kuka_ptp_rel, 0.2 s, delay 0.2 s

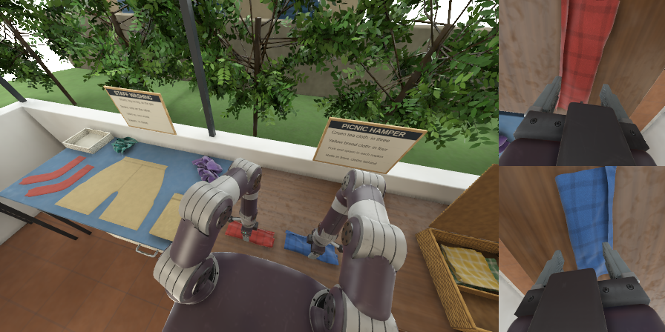R joints 6 61 22 109 0 -12 -93, 339 -217 69, 0 0 -100, 100 -3 0, 76. L joints -16 44 53 86 1 -4 -76, 336 108 70, 1 0 -100, -100 3 -1, 76. Torso joints 882. Base. Head 15 48. Camera 19 18 956, 64 17 -74, 26 -97 0

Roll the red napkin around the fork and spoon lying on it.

R: PTP_REL {A1 0.06, A2 0.00, A3 0.01, A4 0.01, A5 -0.11, A6 -0.03, A7 0.05}
L: PTP_REL {A1 -0.06, A2 0.01, A3 -0.04, A4 0.05, A5 0.25, A6 -0.02, A7 -0.19}
